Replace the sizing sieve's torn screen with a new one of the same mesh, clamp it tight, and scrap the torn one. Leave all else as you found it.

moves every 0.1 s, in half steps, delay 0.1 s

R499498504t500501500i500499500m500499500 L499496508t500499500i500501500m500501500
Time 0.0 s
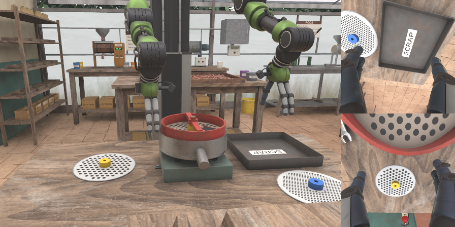C515 R481557452500600500522500403126t500425646i512574647m488574647e467471514 L591546465500600500478500597126t500575645i512426647m488426647e578450523

R489506508494500499500t500509500i500491500m500491500 L498502500492502499500t500491500i500509500m500509500
R472522512486500498500t500512500i500488500m500488500 L496512487480508499500t500488500i500512500m500512500
R458536523477502494500t500511499i500489499m500489499 L492520476468514499500t500489500i500511500m500511500
R458536548471504491500t500510499i500490499m500490499 L482514471462524500500t500489500i500511500m500511500
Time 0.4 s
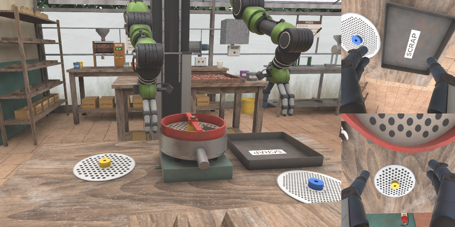C515 R479559452501600496522496403111t500435646i512563647m488563647e466474517 L590548463500600494480506598112t500565646i512436647m488436647e577455526

R464532573465506490500t500511500i500489500m500489500 L475506468462534500500t500489500i500511500m500511500
R469526592463508488500t500512500i500488500m500488500 L469498465461542502500t500489500i500511500m500511500
R488512612464510486500t500512500i500488500m500488500 L462492461459554501500t500489500i500511500m500511500
R512488636465512480500t500504500i500497500m500497500 L452484456457570501500t500500499i500500499m500500499
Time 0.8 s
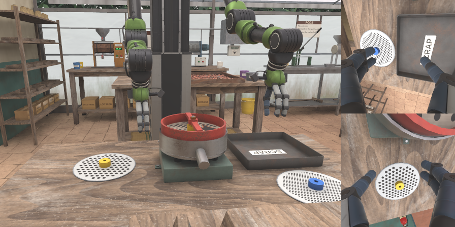C515 R473565464506597476518475405084t500449645i512550647m488550647e459489541 L586549456496596472500528596086t500552646i512449647m488449647e573469537

R540462652470514475500t500514499i500489500m500489500 L442478458460584498500t500492500i500506500m500506500
R557442657478514472500t500504500i500497500m500497500 L437472463464590494500t500496500i500504500m500504500
R571430651487514469500t500513499i500489499m500489499 L437472474469592491500t500495500i500505500m500505500
R580426645495512469500t500497500i500501500m500501500 L440474480474592488500t500492500i500507500m500507500
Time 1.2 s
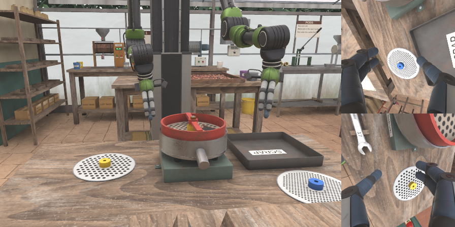C515 R480558489516590459505458409066t500459645i512542647m488542647e453497576 L576545448478588457543548576074t500546646i512455647m488455647e569476544

R592426635505512470500 L444476485480594485500t500482498i500514499m500514499
R603430626515510472500 L449478490485594479500t500501500i500500499m500500499
R623442605524508480500 L454480495488594476500i500496500m500496500
R645458580532506489500 L460482498490592472500
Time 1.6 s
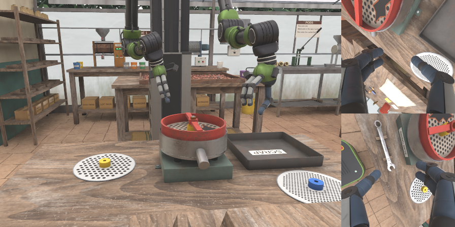C515 R496546511528587459492460409069t500456645i512542647m488542647e445496596 L566541446464586463580549535059t500538645i512462646m488462646e565478546

R646474548531502499500 L467484501493592468500
R629486517524500504500 L476486500496592465500
R591494501515500507500 L484486499498592461500
L490484500501590458500
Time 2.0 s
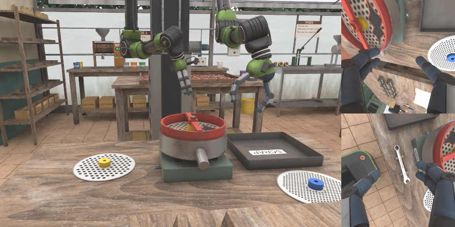C515 R519542519528592473489475404070t500456645i512543647m488543647e447497586 L561539446465591480593533484070t500544646i512457646m488457646e562478546

L496480497503590454500
R504498503 L501478492504588452500
L506476489505578454500
L508480489504564460500
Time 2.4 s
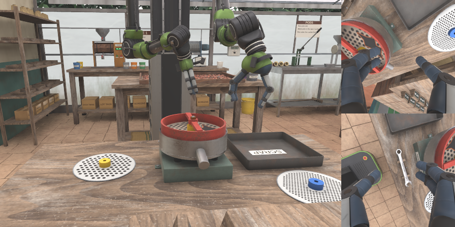C515 R523542519526593475489477403070t500456645i512543647m488543647e451497581 L561536445484599496578510438070t500544646i512457646m488457646e559477545

L508486491505542472500
L505492495503522484500
hold
hold
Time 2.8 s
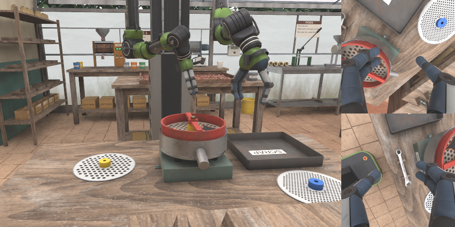C515 R523542518526593475489477403070t500456645i512543647m488543647e451497580 L562534443500600500561500421070t500544646i512457646m488457646e557476544

L499498504
hold
hold
hold
R500498502 L501498504
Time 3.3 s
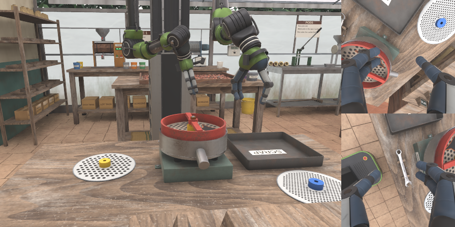C515 R523542518526593475489477403070t500456645i512543647m488543647e451497580 L562534443500600500561500421070t500544646i512457646m488457646e556476544

R499498504
hold
L499498504
hold
hold
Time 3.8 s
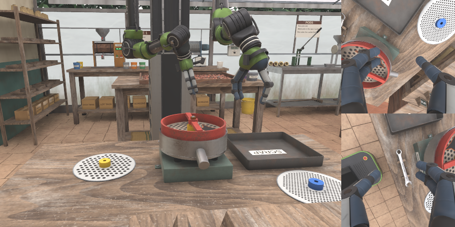C515 R523542519526593475489477403070t500456645i512543647m488543647e451497581 L562534444500600500561500421070t500544646i512457646m488457646e556476544

B501499501
B504490510
B510476524
B516461538
B520453546
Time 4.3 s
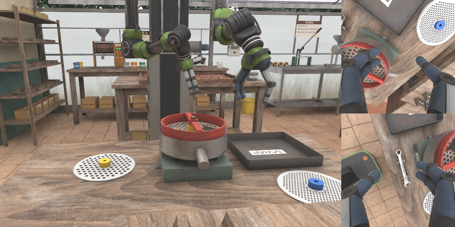C515 R523542518527593475493476403070t500456645i512543647m488543647e448497576 L565534444500600500563500423070t500544646i512457646m488457646e555476543

B520452547
B518458541
B513470529
B506487514
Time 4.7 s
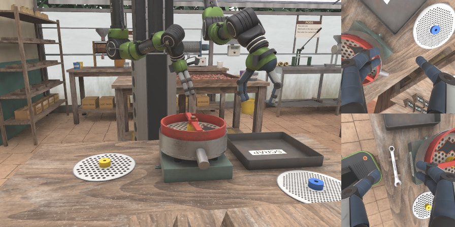C515 R516542506531593480505477403070t500456645i512543647m488543647e436497557 L567534438501600501573500431070t500544646i512457646m488457646e546476538

hold
hold
hold
hold
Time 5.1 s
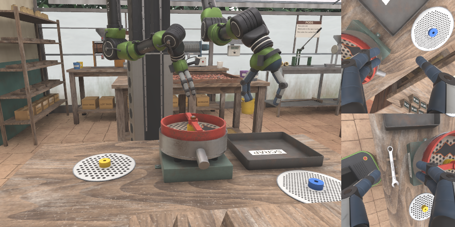C515 R518542506530593480508477403070t500456645i512543647m488543647e435497553 L570534440500600500575500433070t500544646i512457646m488457646e546477537

hold
hold
hold
hold
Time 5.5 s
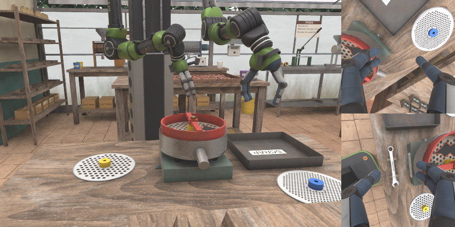C515 R517542505531593480507477403070t500456645i512543647m488543647e435497553 L569534439500600500574500433070t500544646i512457646m488457646e545476537

hold
hold
hold
R498500499
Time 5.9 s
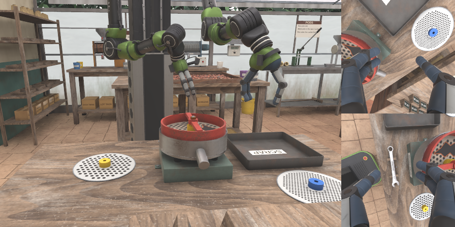C515 R517542506531593480507477403070t500456645i512543647m488543647e434497553 L569534439500600500574500433070t500544646i512457646m488457646e545477537

R498512499501500503500t500508500i500492500m500492500
R500536500505500508500t500503500i500498500m500498500
R502568501510500519500t500511499i500492499m500492499
R504598499514500526500t500505500i500495500m500495500
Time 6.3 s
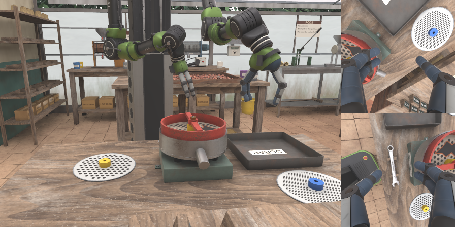C515 R517544506529594481508478403061t500460645i512539647m488539647e435497553 L569534439500600500574500433070t500544646i512457646m488457646e545476537

R505616498517500530500t500505500i500495500m500495500
R505624498518500532500i500499500m500499500
R503616499517500530500t500512498i500491499m500491499
R503598499514500526500t500501500i500498500m500498500
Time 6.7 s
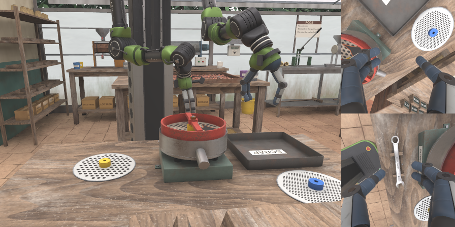C515 R518563505513599490510489401051t500466645i512534646m488534646e444497546 L569534439500600500574500433070t500544646i512457646m488457646e545477537

R500570500510500519500t500505500i500495500m500495500
R499538502t500496502i500501501m500501501
Rt500497501
Ri500502500m500502500
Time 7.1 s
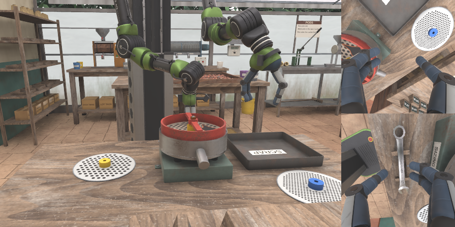C515 R518577505500600498511498401041t500471645i512529646m488529646e453495539 L569534439500600500574500433070t500544646i512457646m488457646e545477537

hold
hold
R488518491504500501500t500505500i500495500m500495500
R478536484506500500500i500495500m500495500
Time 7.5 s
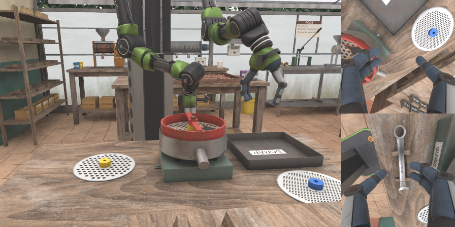C515 R518577505500600498511498401046t500468646i512531646m488531646e454495539 L569534439500600500574500433070t500544646i512457646m488457646e545477537

R477552481t500505500i500495500m500495500
R483554488t500505500i500495500m500495500
R491552495t500506498i500496499m500496499
R496546501500500500500t500502500i500498500m500498500
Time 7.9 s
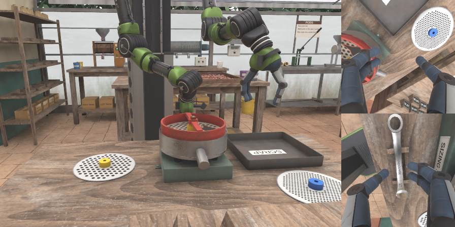C515 R514585502500600501511501401035t500474646i512525646m488525646e456494536 L569534439500600500574500433070t500544646i512457646m488457646e545477537

R499530502t500506498i500496499m500496499
R499516502t500499501i500501501m500501501
Ri500500501m500500501
hold
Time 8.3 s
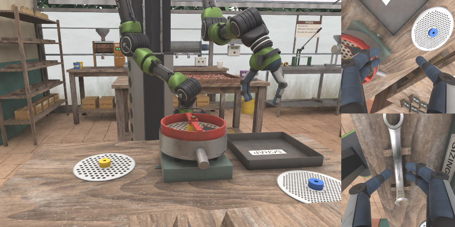C515 R514591502500600501511501401026t500479644i512522646m488522646e458493533 L569534439500600500574500433070t500544646i512457646m488457646e545477537

hold
R499500502t500504500i500495500m500495500
R499504502t500512500i500488500m500488500
Rt500507498i500494498m500494498
Rt500502500i500497500m500497500
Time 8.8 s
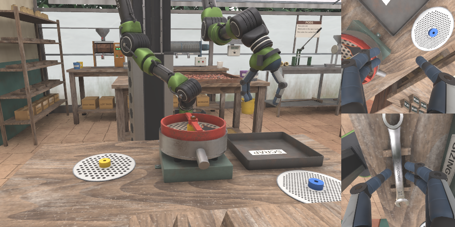C515 R514591502500600501511501401021t500481646i512519647m488519647e459493533 L569534439500600500574500433070t500544646i512457646m488457646e545477537

Rt500505499i500496499m500496499
Rt500515494i500488496m500488496
Rt500524488i500481492m500481492
Rt500525487i500479491m500479491
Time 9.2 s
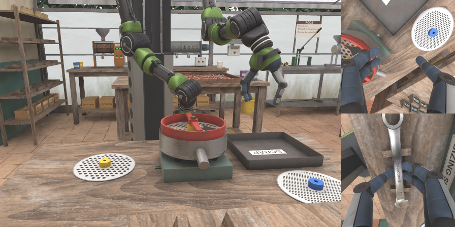C515 R514592502500600501511501401013t500485645i512515647m488515647e459493533 L569534439500600500574500433070t500544646i512457646m488457646e545477537

Rt500523488
hold
R499496502
R499492502
R499484502
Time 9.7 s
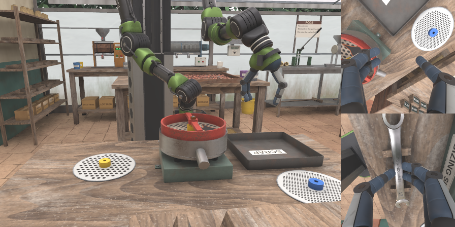C515 R514592502500600501511501401012t500486644i512515646m488515646e459493533 L569534439500600500574500433070t500544646i512457646m488457646e545477537

R499480502
R499484502
R499490502
hold
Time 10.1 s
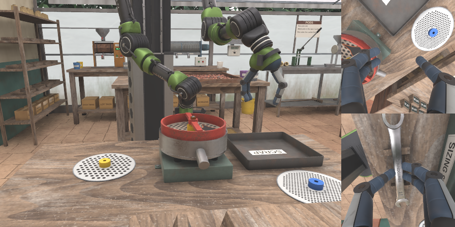C515 R514589502500600501511501401012t500486644i512515646m488515646e458493534 L569534439500600500574500433070t500544646i512457646m488457646e545477537

hold
hold
R497462501490490486500
R497422503480480472500
R494380506471468462500
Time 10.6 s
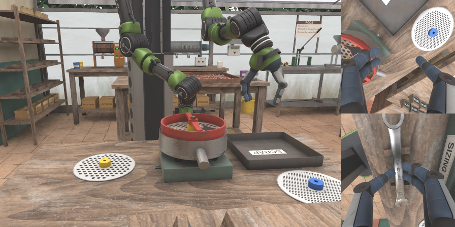C515 R514588502502600500513500401012t500486644i512515646m488515646e456494535 L569534439500600500574500433070t500544646i512457646m488457646e545477537

R492356505466462460500
R489346502462454465500
R487350495457446472500
R481376482452434485500
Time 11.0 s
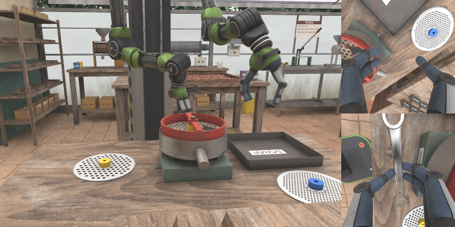C515 R514566502526595484530477408011t500486644i512515646m488515646e439497550 L569534439500600500574500433070t500544646i512457646m488457646e545477537

R473408469448424498500
R464444459447418513500
R459468453449416524500
R456484450459416536500
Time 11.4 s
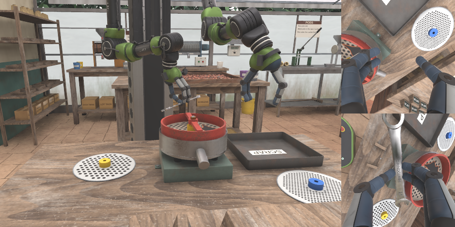C515 R510548497540587472562452438011t500486644i512515646m488515646e431497556 L569534439500600500574500433070t500544646i512457646m488457646e545476537

R457492448468414546500
R458496446478412549500
R459498443486410550500
R459498443493408549500
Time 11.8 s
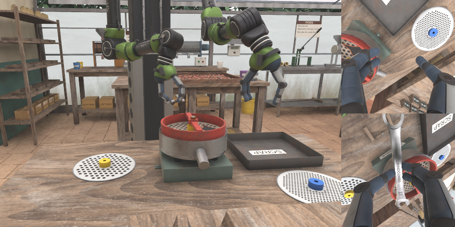C515 R502546488534590473592462489011t500486644i512515646m488515646e432497555 L569534439500600500574500433070t500544646i512457646m488457646e545476537

R457498444498406546500
R457498444505404540500
R456500446510404536500
R463508450519414530500t500522489i500479490m500479490
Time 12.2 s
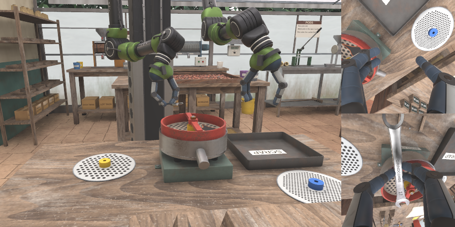C515 R495546479520597487590487541011t500486644i512515646m488515647e436497552 L569534439500600500574500433070t500544646i512457646m488457646e545477537

R468520459524428528500
R480518472519452518500
hold
R496500499503492503500
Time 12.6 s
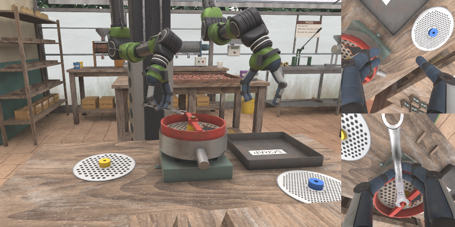C515 R489549471506600506565491576011t500486644i512514646m488515646e441497547 L569534439500600500574500433070t500544646i512457646m488457646e545477537

R499498504
hold
hold
R511502500496500499500
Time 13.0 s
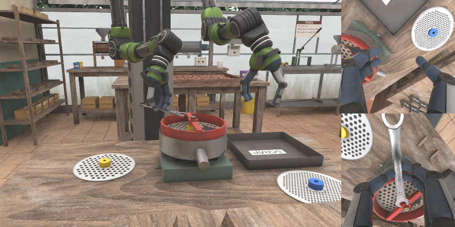C515 R488549471504600508562491578011t500486644i512514646m488515646e441497546 L569534439500600500574500433070t500544646i512457646m488457646e545477537

R521508495
R528508493496502499500
R531504492496502499500
R528500493
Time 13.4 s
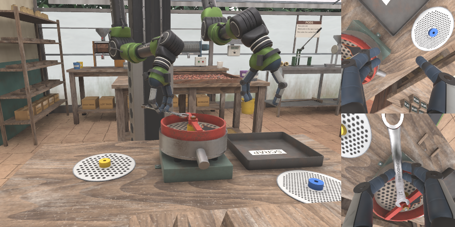C515 R491550470504600507562492578011t500486644i512514646m488515646e442497545 L569534439500600500574500433070t500544646i512457646m488457646e545477537

R524498494
R522498493
R520498492
R513498492500494500500
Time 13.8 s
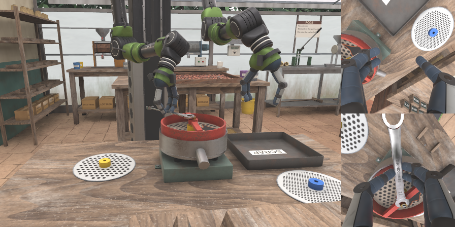C515 R495551468505600505563493578011t500486644i512514646m488515646e445497543 L569534439500600500574500433070t500544646i512457646m488457646e545477537

R502498490500486500500
R493498485500478500500
R486498480500470500500
R484496473498466499500
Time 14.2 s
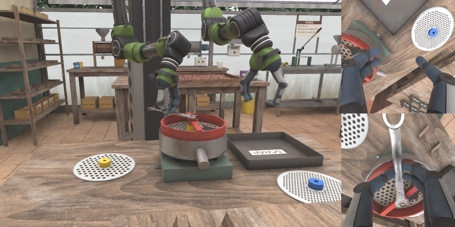C515 R497551466504600506558493581011t500486644i512515646m488515646e446496541 L569534439500600500574500433070t500544646i512457646m488457646e545477537

R482496468498462499500t500521490i500476489m500477489
R483498464498462499500
R486498463498462499500
R488498462498462499500
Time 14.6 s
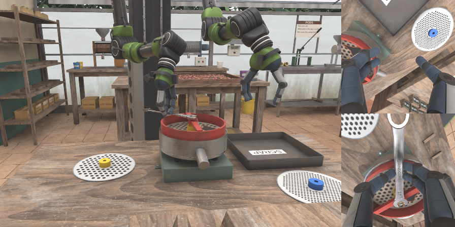C515 R495551462503600507539492592011t500487644i512516646m488515646e445497541 L570534440500600500574500433070t500544646i512457646m488457646e545477537

R492496463498462499500
R494496464498462499500
R495496466498462499500
R499496468498462499500
